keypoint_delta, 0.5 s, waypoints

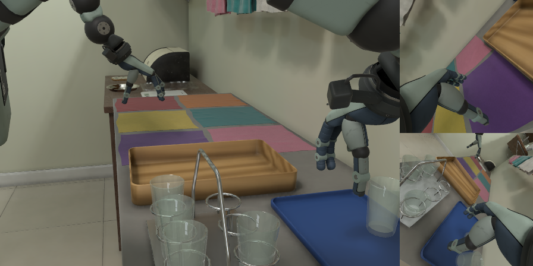R 180 192 447, -1 100 0, -16 0 99, 66, tips 12 0 104, 20 78 105, 5 79 105, -8 34 55. L -147 204 971, 0 100 0, -91 0 -40, 81, tips 13 10 103, 18 -89 104, 3 -89 105, -11 -90 102. Base. Camera 342, 0 29 96, 100 0 0

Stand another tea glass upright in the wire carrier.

R551502506471500496528500505t500500500i500499500m500500500r500500500 L500500500 B500500500
